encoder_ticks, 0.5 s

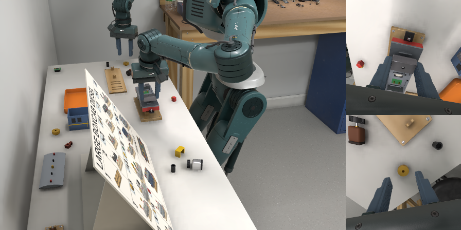R joints 96 68 -116 125 80 -72 -4, 351 -280 909, 0 0 -100, 88 -47 0, 42. L joints 64 68 -78 131 -98 74 -29, 328 201 933, 0 -25 -97, 100 0 0, 40. Torso joints 436. Base. Camera 506 1295 1485, -20 -85 -49, -97 23 0
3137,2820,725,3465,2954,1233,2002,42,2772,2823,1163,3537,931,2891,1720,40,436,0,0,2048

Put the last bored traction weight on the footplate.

3137,2820,725,3464,2954,1233,2002,42,2756,2820,1154,3530,912,2875,1716,30,436,0,0,2048
